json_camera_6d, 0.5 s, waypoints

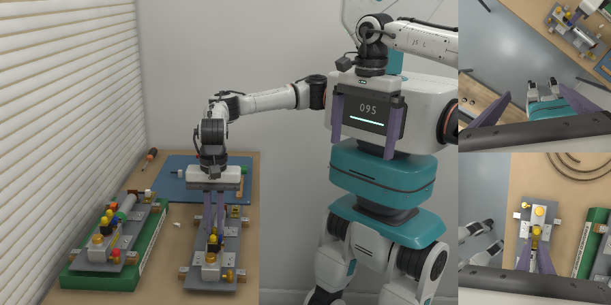R -37 192 1049, 0 93 37, -100 -2 7, 15. L 304 -16 953, 0 93 37, -65 -28 71, 128. Base. Camera 664, 0 -93 -37
{"right": {"position": [-0.037, 0.192, 1.049], "rotation": [-0.070, 0.370, -0.927, -0.998, -0.024, 0.066], "gripper": 0.015}, "left": {"position": [0.304, -0.016, 0.953], "rotation": [-0.763, 0.243, -0.599, -0.646, -0.281, 0.709], "gripper": 0.128}, "base": [0.000, 0.000, 0.000]}

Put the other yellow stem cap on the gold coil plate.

{"right": {"position": [-0.037, 0.190, 1.048], "rotation": [-0.069, 0.370, -0.926, -0.998, -0.024, 0.065], "gripper": 0.031}, "left": {"position": [0.304, -0.016, 0.953], "rotation": [-0.763, 0.242, -0.599, -0.646, -0.281, 0.709], "gripper": 0.128}, "base": [0.000, 0.000, 0.000]}
